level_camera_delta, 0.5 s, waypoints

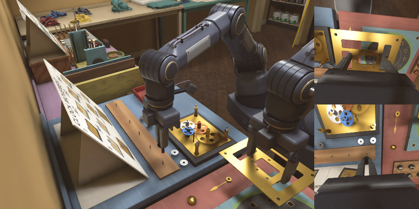R -10 451 499, 0 100 0, 49 0 -87, 11. L 240 449 400, 0 100 0, 50 0 -87, 88. Base. Camera 553, -3 55 83, 100 5 0

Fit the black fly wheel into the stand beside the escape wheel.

R556483544500499499489 L500499500500499500490 B500500500
